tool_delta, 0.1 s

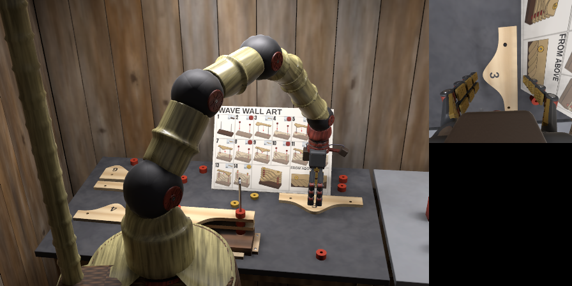R 296 962 1437, 0 100 0, 20 0 98, 110. Camera 1015, -2 47 88, 100 4 0

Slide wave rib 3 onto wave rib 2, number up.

R494502498500500515500
